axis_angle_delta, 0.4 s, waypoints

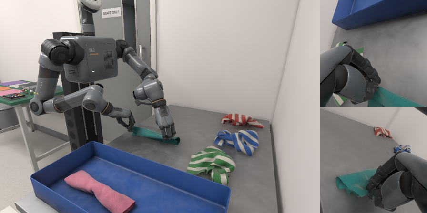R 384 -122 874, 5 26 -96, 73 65 22, 0, tips 17 47 120, 24 56 124, 6 52 123, -13 51 121. L 597 -122 875, 1 27 -96, -74 64 18, 0, tips 17 -50 119, 24 -56 123, 6 -57 124, -13 -54 121. Base. Camera 920 -754 1260, -45 83 -32, 88 48 0

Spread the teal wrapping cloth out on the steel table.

right position: 0.0 -0.6 -3.1; rotation: 1.00 0.01 0.02 6.0; gripper: 0.0; thumb: 0.4 1.5 -0.7; index: -0.1 -1.4 -0.6; middle: 0.0 -0.2 -0.2; ring: 0.0 0.0 0.0
left position: 0.0 -0.7 -3.0; rotation: 0.99 -0.12 0.00 5.4; thumb: 0.3 -1.1 -0.6; index: -0.1 1.1 -0.4; middle: 0.0 0.5 -0.2; ring: 0.0 0.0 0.0
